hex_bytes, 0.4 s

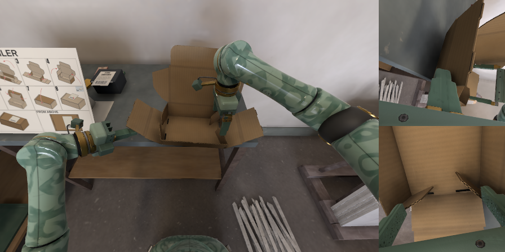R 106 382 335, 0 100 -4, -7 4 100, 109. L -189 388 283, 68 43 60, 50 -86 6, 0. Base. Head 0 52. Camera 466, 0 78 62, 100 0 0

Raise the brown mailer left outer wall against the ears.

7D18067FB80080080000092C9459F698D93D9246E7800800800800800
